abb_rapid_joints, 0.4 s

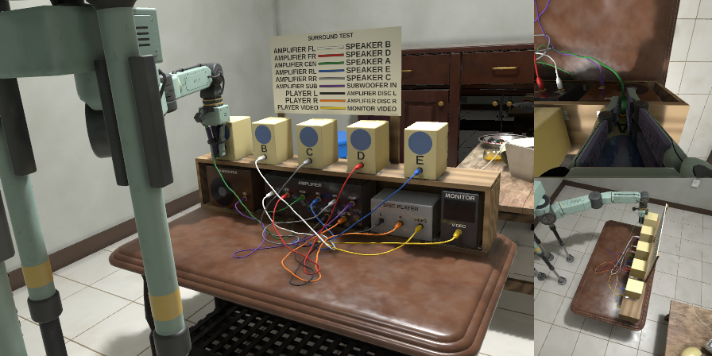R joints -37 91 87 30 -88 -90 13, 897 265 221, 4 -1 -100, 11 99 0, 10. Torso joints 480. Base. Camera -380 -588 562, 85 45 -28, 45 -89 -8
MoveAbsJ [-37.1,91.1,86.7,30.4,-88.3,-90.5,13.3], vmax, fine, tool0;
g_MoveTo 10.4;
Set_torso [480.0];
Set_base [0.0,0.0,0.0];

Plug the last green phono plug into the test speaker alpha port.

MoveAbsJ [-37.7,91.2,86.5,31.4,-88.3,-90.1,12.8], vmax, fine, tool0;
g_MoveTo 23.2;
Set_base [-0.1,0.0,0.0];
